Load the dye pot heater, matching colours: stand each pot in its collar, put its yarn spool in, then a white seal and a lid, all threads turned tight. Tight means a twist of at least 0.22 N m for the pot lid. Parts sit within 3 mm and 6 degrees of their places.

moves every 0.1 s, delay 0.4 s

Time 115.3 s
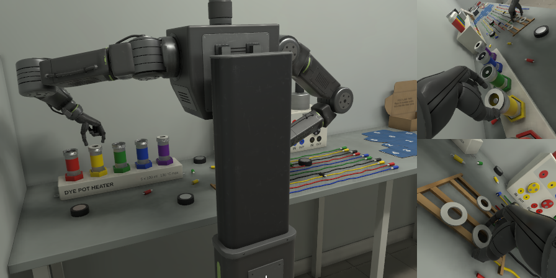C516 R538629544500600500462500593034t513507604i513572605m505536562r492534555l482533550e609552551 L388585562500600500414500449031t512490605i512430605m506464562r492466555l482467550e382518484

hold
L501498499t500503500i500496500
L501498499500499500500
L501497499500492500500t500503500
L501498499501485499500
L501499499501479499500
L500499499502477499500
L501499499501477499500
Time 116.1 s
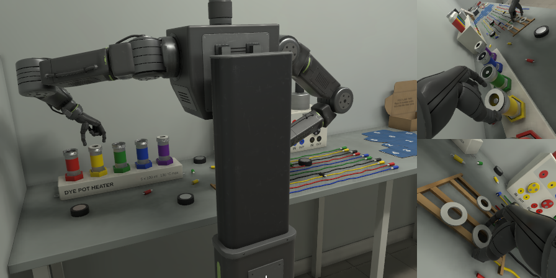C516 R538629544500600500462500593034t513507604i513572605m505536562r492534555l482533550e609552551 L388584562500600500414500448038t513496605i512425605m506464562r492466555l482467550e382518484

L500499499501477499500
L501500499501477499500
L501500499502476499500
L501499499502476499500
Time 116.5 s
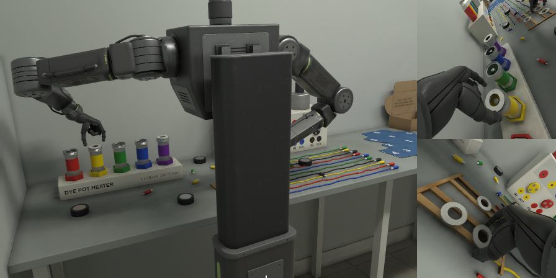C516 R538629544500600500462500593034t513507604i513572605m505536562r492534555l482533550e609552551 L388584562501600501429501430040t512496605i512425605m506464562r492466555l482467550e381517479

L501499499502476499500
L501499498502477500500
L501499499502477500500e500494490
L501499499501477500500
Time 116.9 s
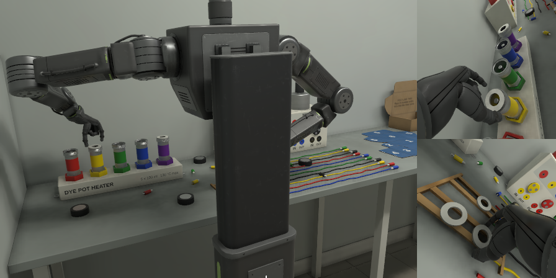C516 R538629544500600500462500593034t513507604i513572605m505536562r492534555l482533550e609552551 L388584562501600502447503415040t512496605i512425605m506464562r492466555l482467550e381516474

L502499499501477499500
L502499499502477499500
L502499499502476500500
L501499499502476500500
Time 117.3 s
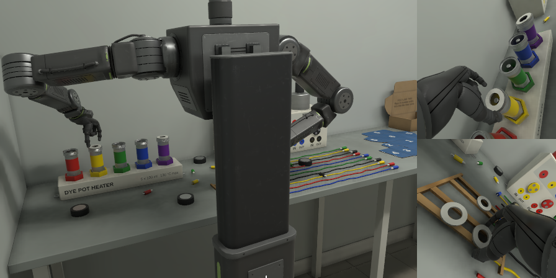C516 R538629544500600500462500593034t513507604i513572605m505536562r492534555l482533550e609552551 L388584562501600505476505403040t512496605i512425605m506464562r492466555l482467550e382514469

L501499500502476500500
L501499500502476500500
L501499500502476501500
L501499499502476501500
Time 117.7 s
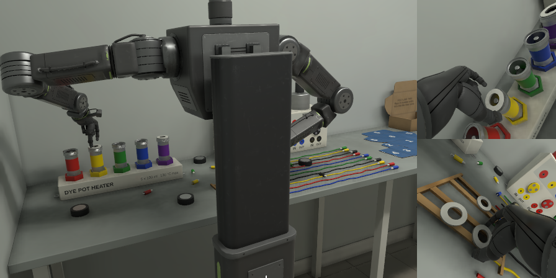C516 R538629544500600500462500593034t513507604i513572605m505536562r492534555l482533550e609552551 L388584562500600506503506400040t512496605i512425605m506464562r492466555l482467550e382514467

L501499499502477501500
L501499499502477501500e499501511
L500499500502478501500
L501502500501484501500
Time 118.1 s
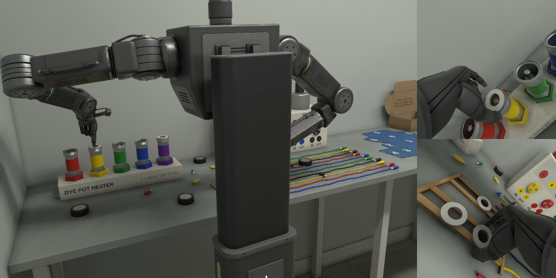C516 R538629544500600500462500593034t513507604i513572605m505536562r492534555l482533550e609552551 L388584562497600508530508405040t512496605i512425605m506464562r492466555l482467550e382515467

L501506499500491500500
L501508499
L501509499
L500508499
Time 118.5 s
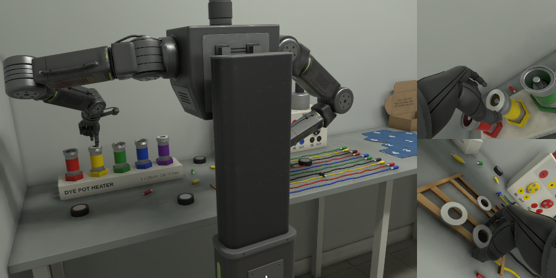C516 R538629544500600500462500593034t513507604i513572605m505536562r492534555l482533550e609552551 L388584562494599509554511416040t512496605i512425605m506464562r492466555l482467550e382516470

L500508499
L501506499
L501503499
hold
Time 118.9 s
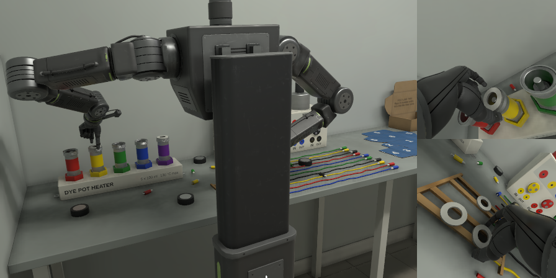C516 R538629544500600500462500593034t513507604i513572605m505536562r492534555l482533550e609552551 L388587562494599508558510419040t512496605i512425605m506464562r492466555l482467550e382517472

hold
Lt500498500i500503500
Lt500492500i500509500
Lt500489500i500512500
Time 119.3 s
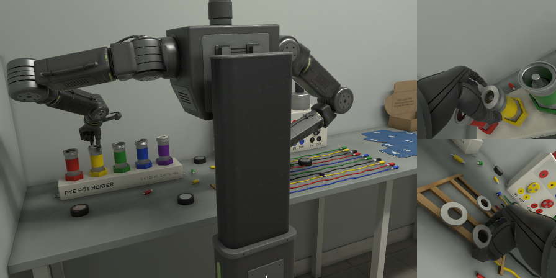C516 R538629544500600500462500593034t513507604i513572605m505536562r492534555l482533550e609552551 L388589562494599508558510419040t512496605i512425605m506464562r492466555l482467550e382518473

Lt500498500i500502500
Lt501494500i501508500m500500499r500500499l500500499
Lt501486498i502515498m500500497r500500497l500500498
Lt501480497i502521497l501500498
L501499499m500500497l501500498
Lt501478496i502522496m500500497r500500498l501499498
Lt502477495r500500498l500500498
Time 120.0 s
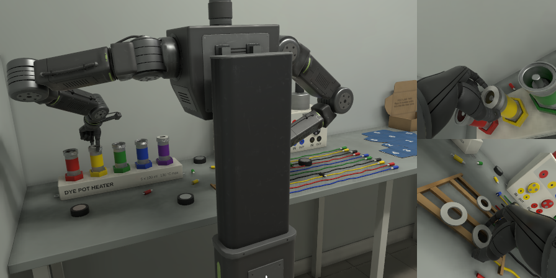C516 R538629544500600500462500593034t513507604i513572605m505536562r492534555l482533550e609552551 L388589562494599508558510419032t512491605i512430605m506464562r492466555l482467550e382518473

Lt502482497i502516497
L500501499500500500500t501494500i501505500m500500501r500500501l500500501
Lt500501500i500499500
Lt500502500l500500501
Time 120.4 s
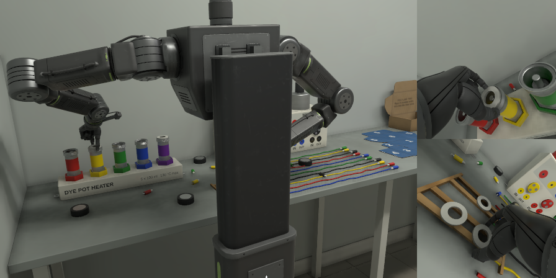C516 R538629544500600500462500593034t513507604i513572605m505536562r492534555l482533550e609552551 L388588562494599509558511419027t512489605i513435605m506464558r492466552l483467547e382518473

Lt500502500i500498500m500500501
Lt500502500i500497500
Lt500504500i500493500m500500501r500500501l500500501
Lt501504500i500494500m500500502r500500502
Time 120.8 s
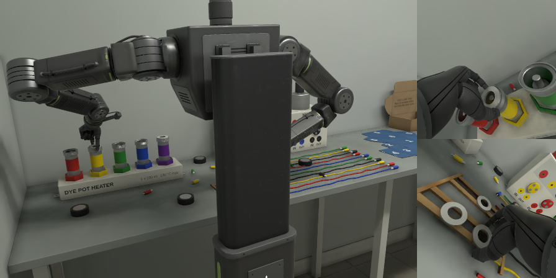C516 R538629544500600500462500593034t513507604i513572605m505536562r492534555l482533550e609552551 L388588562494599509558511419029t512490605i513434605m506464558r492466552l482467547e382518472

Lt501502500m500500503
Lt501500500i500499500r500500502l500500501
Lt500499500l500500501
L500496500498500499500i500501500m500500501l500500501
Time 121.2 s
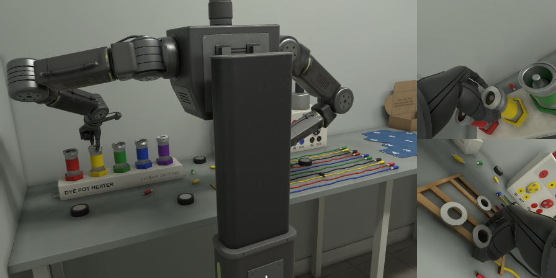C516 R538629544500600500462500593034t513507604i513572605m505536562r492534555l482533550e609552551 L388589562494599509558511419033t512493605i513431605m506464559r492466552l482467547e382518473

L500494500497500498500l500500501
L500492501496500497500
L500492500495500497500
L500491500495500497500
L500491500495500497500
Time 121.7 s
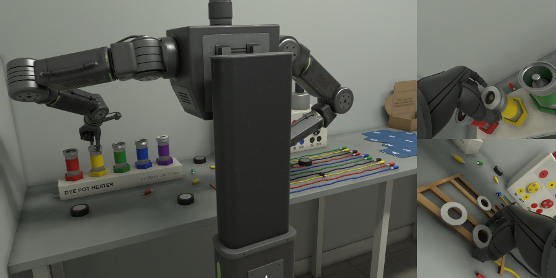C516 R538629544500600500462500593034t513507604i513572605m505536562r492534555l482533550e609552551 L388589562494599508558510419037t513495605i513426605m506464562r492466555l482467549e382518473

hold
hold
hold
L501499499
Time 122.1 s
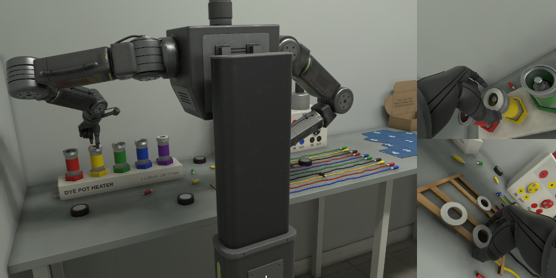C516 R538629544500600500462500593034t513507604i513572605m505536562r492534555l482533550e609552551 L388586562498600503558504419037t512495605i513427605m506464562r492466555l482467550e381517473

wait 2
Lt500496500i500506500
Lt500490500i500512500
Lt500489500i500512500
Lt500490500i500510500
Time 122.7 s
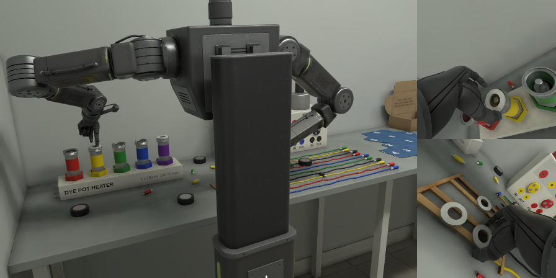C516 R538629544500600500462500593034t513507604i513572605m505536562r492534555l482533550e609552551 L388585562499600500558500419037t512495605i513427605m506464562r492466555l482467550e381516474

Lt500492500i500505500
Lt500499500i500503500
Lt501492498i501510498m500500499r500500499l501500499
Lt500500499i500501500m499500500r500500501l501500500
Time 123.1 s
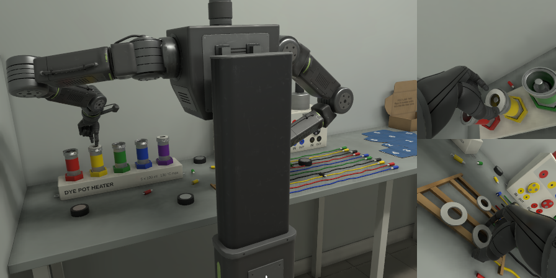C516 R538629544500600500462500593034t513507604i513572605m505536562r492534555l482533550e609552551 L388585562499600500558500419022t513486605i513438605m506464562r492466555l482467550e381516474

L501500499t501492498i501507498m500500499r499500500
L501502500500501499500t499501501i499496501m500500501r500500501l500500501
hold
Li499495501
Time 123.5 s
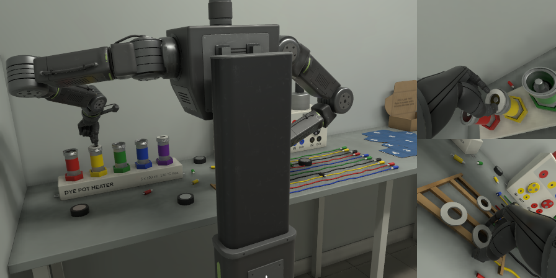C516 R538629544500600500462500593034t513507604i513572605m505536562r492534555l482533550e609552551 L388585562499600500558500419011t513479604i513446605m506464562r492466555l482467549e381516474

Lt500501500
hold
hold
hold
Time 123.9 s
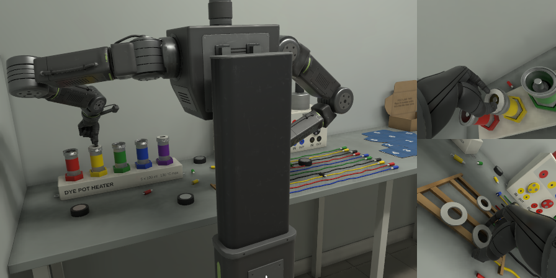C516 R538629544500600500462500593034t513507604i513572605m505536562r492534555l482533550e609552551 L388585562500600500557500418012t512478604i513444605m505464562r492466556l482467550e381516474

L501501500
L501504500
L501505500500503500500
L501504499500508500500
L501502498500513500500
L501502498500517500500
L501502498500518500500
